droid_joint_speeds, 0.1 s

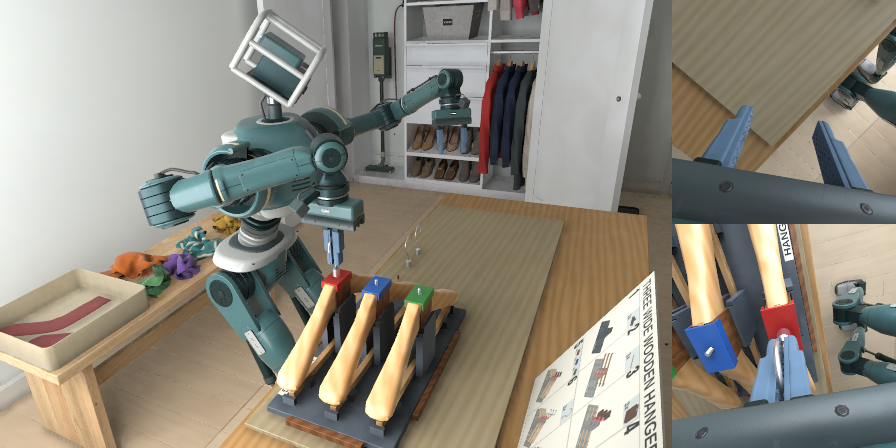R joints 133 73 -115 110 -73 101 127, 384 -362 218, 0 0 -100, -100 2 0, 3. L joints 81 78 -53 103 104 -106 149, 402 386 233, 13 -22 -97, -87 -50 0, 58. Torso joints 346. Base. Camera 820 -1149 678, -44 81 -40, 89 46 -6

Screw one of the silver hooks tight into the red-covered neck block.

[-0.02, 0.01, 0.04, 0.02, -0.01, 0.01, 1.87, 0.61, 0.00, 0.01, 0.00, 0.00, 0.00, 0.00, 0.00, 0.47, 0.000, 0.000, 0.000, 0.00]
